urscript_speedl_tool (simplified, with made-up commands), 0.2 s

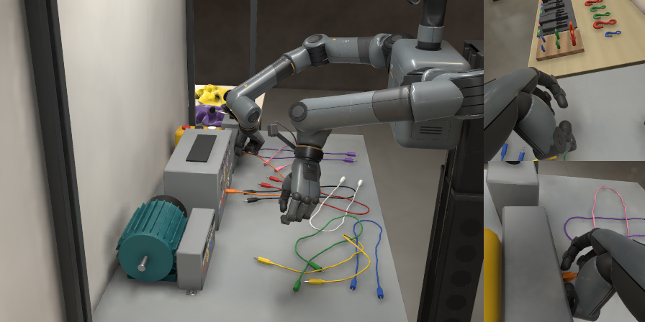R 10 810 1901, -36 93 6, 65 20 73, 6, tips 11 30 106, 25 62 109, 6 44 65, -13 42 58. L 102 646 1165, -36 93 10, -19 -18 97, 9, tips 17 -28 107, 26 -64 109, 6 -44 75, -13 -40 66. Base. Camera 847, 0 40 92, 100 -1 0

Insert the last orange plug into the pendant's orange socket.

right: speedl(in_tool([0.000, 0.000, 0.000, 0.00, 0.00, 0.00]), a=5)
right: rq_move(223)
right: set_thumb([0.006, 0.012, 0.001])
right: set_index([-0.003, -0.005, 0.001])
right: set_middle([0.000, -0.005, 0.015])
right: set_ring([0.001, -0.006, 0.015])
left: speedl(in_tool([0.000, 0.000, 0.000, 0.00, 0.00, 0.00]), a=5)
left: rq_move(229)
left: set_thumb([0.000, 0.000, 0.000])
left: set_index([0.000, 0.000, 0.000])
left: set_middle([0.000, 0.000, 0.000])
left: set_ring([0.000, 0.000, 0.000])
set_base([0.000, 0.000, 0.00])
